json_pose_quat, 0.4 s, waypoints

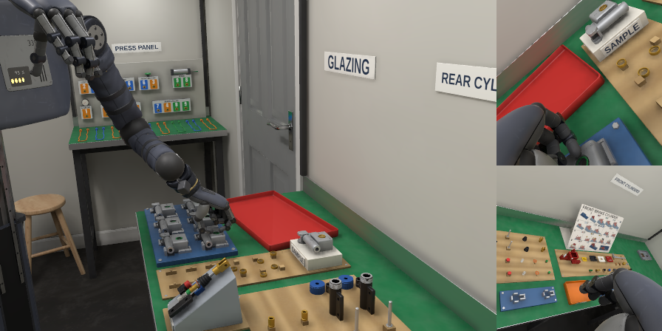R 460 -217 511, 0 0 -100, 100 0 0, 96, tips 15 -12 123, 21 106 124, 4 106 125, -13 107 122, -28 104 102. L 419 272 35, 1 1 -100, -75 -66 -2, 6, tips 18 -30 106, 18 -60 108, 6 -43 71, -10 -41 63, -22 -39 57. Base. Camera 1046 -774 566, -43 86 -27, 90 44 -3
{"right": {"position": [0.460, -0.217, 0.511], "rotation": [0.000, -0.708, -0.707, 0.000], "gripper": 0.096, "thumb": [0.015, -0.012, 0.123], "index": [0.021, 0.106, 0.124], "middle": [0.004, 0.106, 0.125], "ring": [-0.013, 0.107, 0.122], "little": [-0.028, 0.104, 0.102]}, "left": {"position": [0.419, 0.272, 0.035], "rotation": [0.008, -0.912, 0.410, -0.002], "gripper": 0.006, "thumb": [0.018, -0.030, 0.106], "index": [0.018, -0.060, 0.108], "middle": [0.006, -0.043, 0.071], "ring": [-0.010, -0.041, 0.063], "little": [-0.022, -0.039, 0.057]}, "base": [0.000, 0.000, 0.000]}

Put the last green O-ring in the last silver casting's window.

{"right": {"position": [0.461, -0.217, 0.511]}, "left": {"position": [0.419, 0.272, 0.042], "rotation": [0.012, -0.912, 0.410, -0.002], "gripper": 0.015, "thumb": [0.017, -0.026, 0.106], "index": [0.017, -0.068, 0.108], "middle": [0.006, -0.043, 0.074], "ring": [-0.010, -0.041, 0.064], "little": [-0.022, -0.039, 0.059]}}
